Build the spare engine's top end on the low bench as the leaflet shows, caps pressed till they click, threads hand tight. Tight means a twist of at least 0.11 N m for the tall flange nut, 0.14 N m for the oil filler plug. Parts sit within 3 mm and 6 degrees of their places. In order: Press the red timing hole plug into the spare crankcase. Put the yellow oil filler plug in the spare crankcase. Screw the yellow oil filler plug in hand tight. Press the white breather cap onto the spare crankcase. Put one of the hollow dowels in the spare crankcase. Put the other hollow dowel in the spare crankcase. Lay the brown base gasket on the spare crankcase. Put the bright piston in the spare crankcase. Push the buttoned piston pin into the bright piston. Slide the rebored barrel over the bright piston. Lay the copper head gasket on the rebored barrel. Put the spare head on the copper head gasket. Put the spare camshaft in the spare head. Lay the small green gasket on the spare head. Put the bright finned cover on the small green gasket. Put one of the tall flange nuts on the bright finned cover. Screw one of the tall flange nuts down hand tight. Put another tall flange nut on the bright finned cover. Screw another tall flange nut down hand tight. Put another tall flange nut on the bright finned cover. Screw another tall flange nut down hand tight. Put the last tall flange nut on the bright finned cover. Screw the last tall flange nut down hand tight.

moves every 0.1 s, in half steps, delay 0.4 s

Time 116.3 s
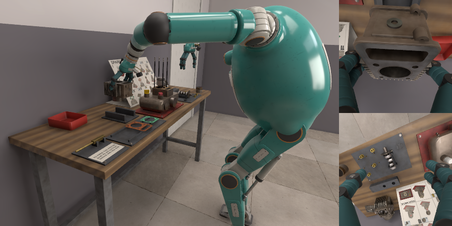C520 R533541589501600501432501427103t500439646i512559647m488560647e598492623 L439556498454587520458499409090t500554646i512447647m488447647e491494416

L512444507e500476500
L515444510e500476503
L517444511e500476503
L523440516e499474507
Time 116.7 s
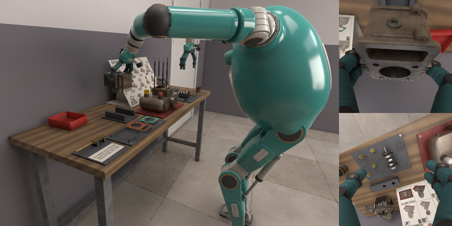C520 R533541589501600501432501427103t500439646i512559647m488560647e598493623 L440545498454587520458499409090t500554646i512447647m488447647e491488416

L529440518500500500500e498474512
L534438525e499474514
L535442526e498478519
L540446527e498478519
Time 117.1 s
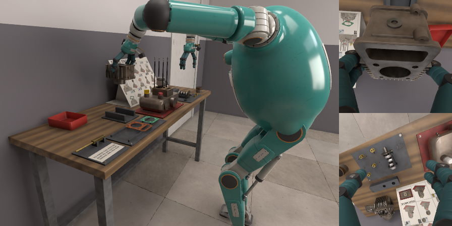C520 R533541589501600501432501427103t500439646i512559647m488560647e598492623 L442535500454587520458499409090t500554646i512447647m488447647e491484417

L541446528502502501500e498476522
L541446528e499474527
L541446528e500472526
L542448531501500498500e499474533
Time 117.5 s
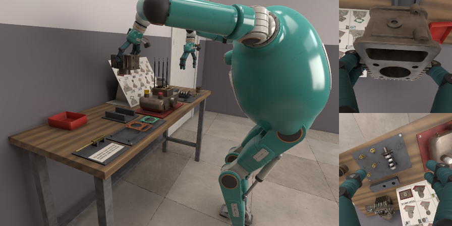C520 R533541589501600501432501427103t500439646i512559647m488560647e598492623 L448524505454587520458499409090t500554646i512447647m488447647e490480420

L542452531e499478533
L545456534e500480536
L548460536e501476540
L551468541e502478545
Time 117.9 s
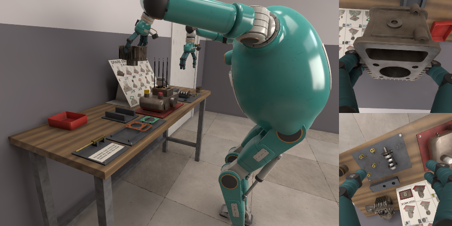C520 R533541589501600501432501427103t500439646i512559647m488560647e598493623 L457513512454586521457500410090t500554646i512447647m488447647e490474427

L556472545e503482551
L558480549e503488554
L559484551e506486556
L556490548e507488555
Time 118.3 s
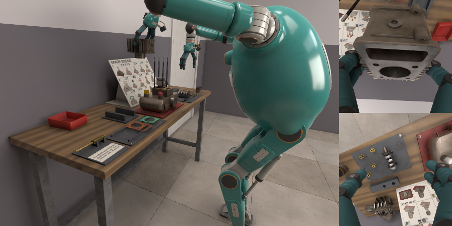C520 R533541589501600501432501427103t500439646i512559647m488560647e598493623 L465506519455586522457500409090t500554646i512447647m488447647e490471433

L552490544e510486552
L545494539e509492546
L539492534e510492539
L531506525e506502531
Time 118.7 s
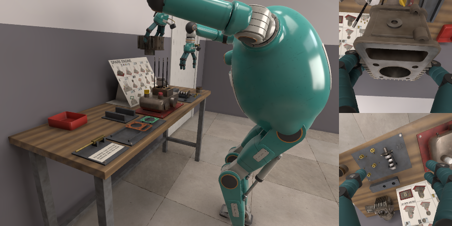C520 R533541590501600501432501427103t500439646i512559647m488560647e598493623 L477503529455586522457500409090t500554646i512447647m488447647e490468445

L522514520e504506524
L514522514e500512513
L510520510e499510507
L508518506e499510504
